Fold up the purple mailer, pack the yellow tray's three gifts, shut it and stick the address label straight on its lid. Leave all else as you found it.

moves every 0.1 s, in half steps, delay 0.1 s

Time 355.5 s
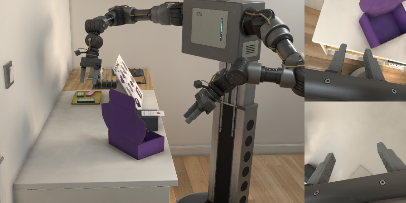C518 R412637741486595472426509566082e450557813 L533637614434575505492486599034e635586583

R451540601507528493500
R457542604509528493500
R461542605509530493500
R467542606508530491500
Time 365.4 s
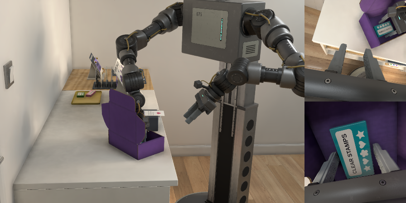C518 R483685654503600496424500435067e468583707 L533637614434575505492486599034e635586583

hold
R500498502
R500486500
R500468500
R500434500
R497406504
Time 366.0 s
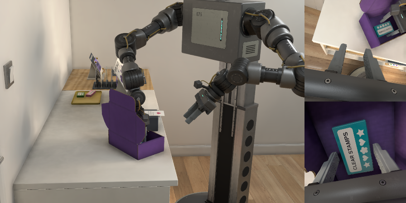C518 R483675654503600496424499435067e465579708 L533637614434575505492486599034e635586583

R484404522498504500500
R468426547498510500500
R450458571498518500500e439470575
R438482585498522500500e441484590
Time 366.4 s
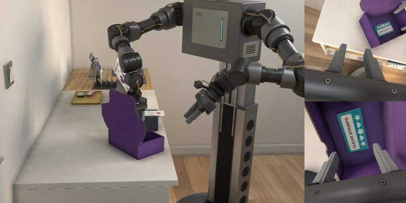C518 R475662665502600494418498442067e454570718 L533637614434575505492486599034e635586583

R430496592496524501500e445492600
R429498588496524501500
R425498587496524501500
R426498583496526501500
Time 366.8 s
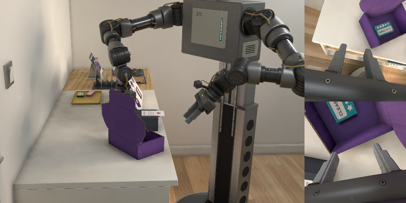C518 R462662681500600491411496455067e444569740 L533637614434575505492486599034e635586583

R424498583496526501500
R419500584496528501500
R422500582494528501500e486488599
R420500582493530503500
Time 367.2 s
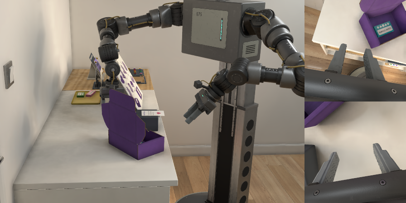C518 R444662700496599487403493476067e440567761 L533637614434575505492486599034e635586583

R420500580495530503500
R420500580496530501500
R420500582494530501500
R422502582493530503500
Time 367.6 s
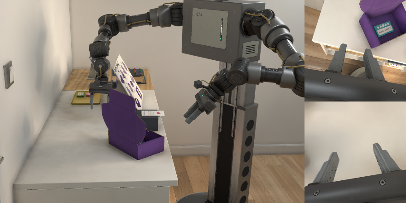C518 R427662717492598484400492498067e440566780 L533637614434575505492486599034e635586583

R423502587493532503500e512490575
R425502587493532503500e513488567
R425500587493534503500
R429502588493534503500
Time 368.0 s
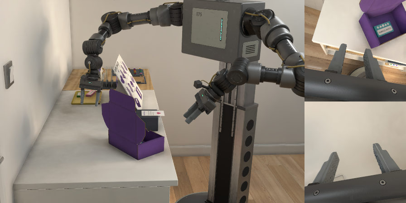C518 R412662735486597482403490522067e443564794 L533637614434575505492486599034e635586583

R430504592493536503500
R432504594493536503500
R436504597493536503500
R442504598493536503500
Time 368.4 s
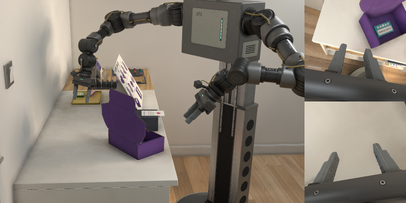C518 R399663752481596482411490544067e447564805 L533637614434575505492486599034e635586583

R447504599493536503500
R451504601493536503500
R454504606493536503500e515494533
R460506609493536503500
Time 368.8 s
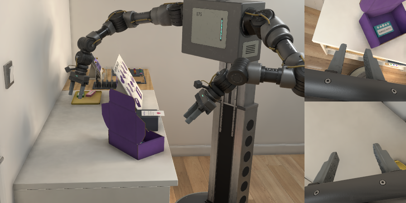C518 R389664773475595483425492566067e450564813 L533637614434575505492486599034e635586583

R466506610493536503500
R473508613493536503500
R482506613493536503500
R488506613495536503500
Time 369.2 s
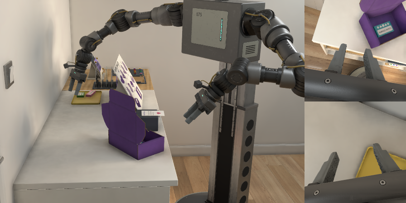C518 R383666796469594486444494583067e454564819 L533637614434575505492486599034e635586583

R493508616495536503500
R498508613493532503500
R503508616493532503500
R510508615493532503500
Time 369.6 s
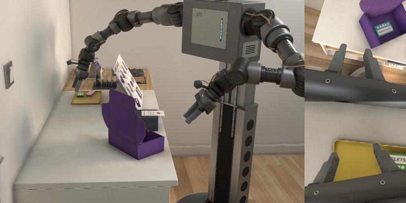C518 R383667823464593490469498595067e458565825 L533637614434575505492486599034e635586583

R516508614495530503500
R519506608496528501500
R513504567498518502500
R504502525
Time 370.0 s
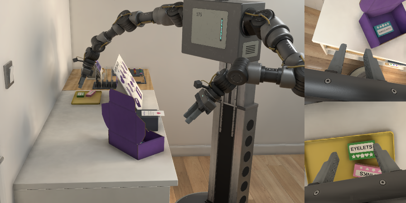C518 R386669841461592494485500599067e462566828 L533637614434575505492486599034e635586583

R500500500
hold
hold
R500522500500504500517
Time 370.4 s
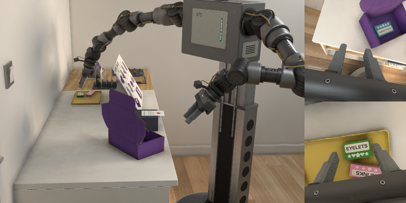C518 R385669840461592494485500599067e462566828 L533637614434575505492486599034e635586583

R500544500500508500500
R501556496
R500552500500504500500
R500546500
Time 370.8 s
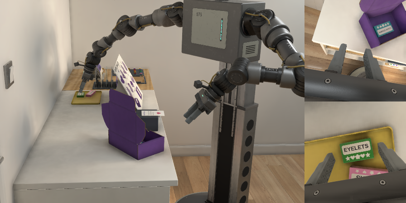C518 R385680840461592495489500599084e460575824 L533637614434575505492486599034e635586583

R502540500500502500500
R502524500
hold
hold
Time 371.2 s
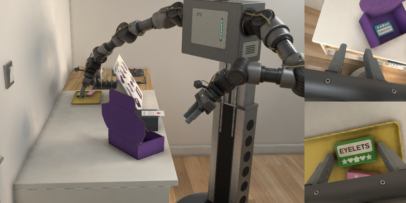C518 R386684840461592496489500599084e460582820 L533637614434575505492486599034e635586583

hold
R500500500500500500482
hold
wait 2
R500498500
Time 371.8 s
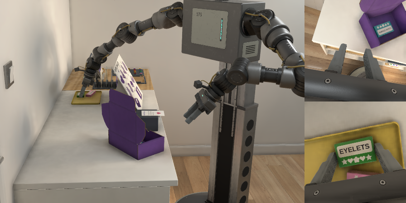C518 R386684840461592496489500599069e460582820 L533637614434575505492486599034e635586583

hold
R500498500500500500496
hold
R500494500
R500484500
R497462495500498500500
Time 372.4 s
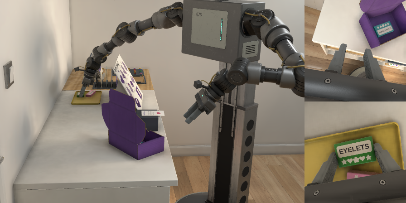C518 R385683840461592496489500599069e460580821 L533637614434575505492486599034e635586583

R494432485500496500500e497422532
R490428460500490500500
R486452423500480500500
R481480392500470500500
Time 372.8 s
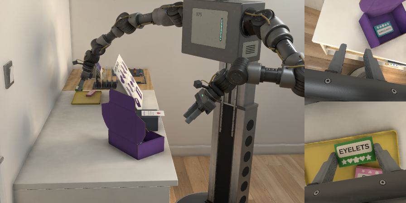C518 R383670829462592492479500598069e460567825 L533637614434575505492486599034e635586583

R479488379500466500500
R483490380500466500500
R491488381500464500500
R501486383500464500500
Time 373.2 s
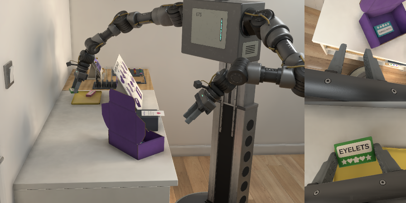C518 R380669807464592484458500591069e456566821 L533637614434575505492486599034e635586583

R509486382498464500500
R515488381498462500500e482490475
R521490382498460498500
R529490383500460500500
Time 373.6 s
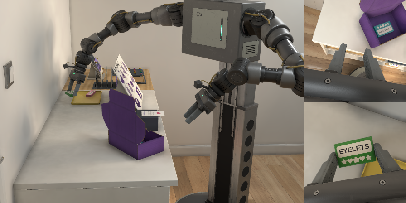C518 R384666780472592473432500574069e452565816 L533637614434575505492486599034e635586583

R538490389500462500500
R544488390500462500500
R550490393500460500500
R555492398500460500500
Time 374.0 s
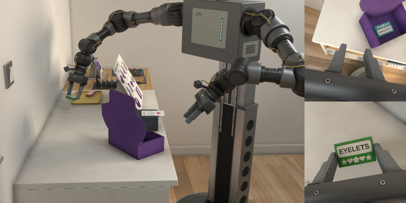C518 R393664757479592467415500552069e450564811 L533637614434575505492486599034e635586583

R561492398498462500500e482498471
R567492401498464498500
R571492402500462500500
R574494407500462500500
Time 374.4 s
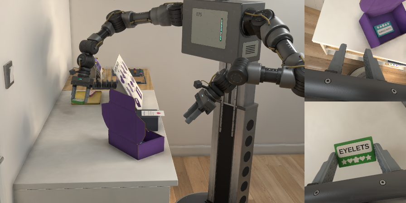C518 R405663739488592463405500531069e447564805 L533637614434575505492486599034e635586583

R576496409500464500500
R579496412500466498500e483502455
R581496414500466500500e483500453
R583496414498466500500e484502449
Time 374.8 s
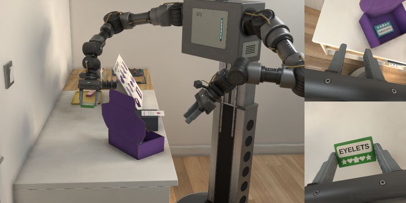C518 R421662721498592461400500506069e444565797 L533637614434575505492486599034e635586583

R585496415500466500500
R583496416500468498500
R585498416500468498500
R584498418500470500500
